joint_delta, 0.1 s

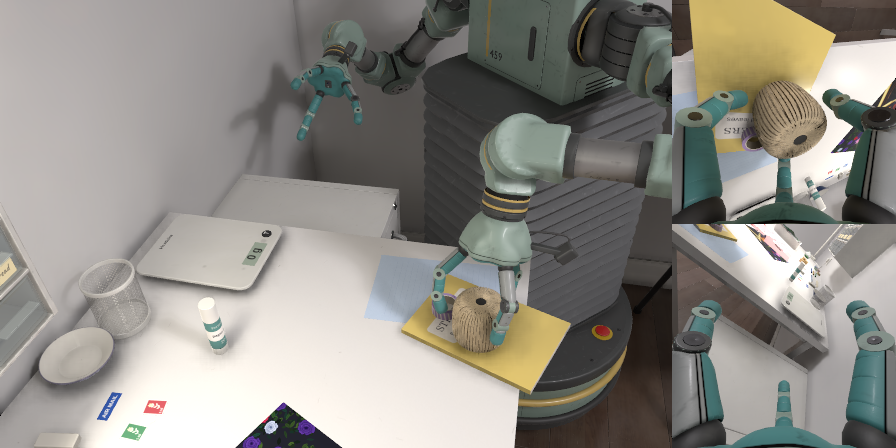R joints 2 40 9 139 -125 70 -129, 431 -188 234, 65 71 -27, 76 -64 13, 142, tips 0 -82 147, 71 41 147, -71 41 147. L joints 94 68 -96 123 -143 102 97, 466 377 171, 32 17 -93, 25 93 26, 94, tips 0 55 146, 47 -27 147, -47 -27 147. Torso joints 196. Camera 872 837 811, -32 -72 -61, -88 47 -9

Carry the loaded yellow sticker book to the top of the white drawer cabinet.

R542514455501483523510496t500508500i493496500m507496500 L517502504511506521493501t500501500i500499500m499500500
